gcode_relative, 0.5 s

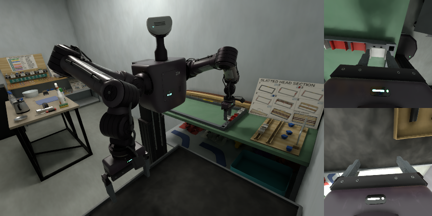R 387 -477 1042, 0 0 -100, 0 -100 0, 110. L 279 378 882, -1 0 -100, 0 -100 0, 46. Base. Camera 732 -625 1441, -69 60 -40, 68 72 -9

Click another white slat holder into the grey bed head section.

T1 G91 G1 X0.1 Y0.2 Z0.1
T2 G91 G1 X-1.3 Y-1.0 Z-10.4 A0.2 B0.0 C0.0 S36.2
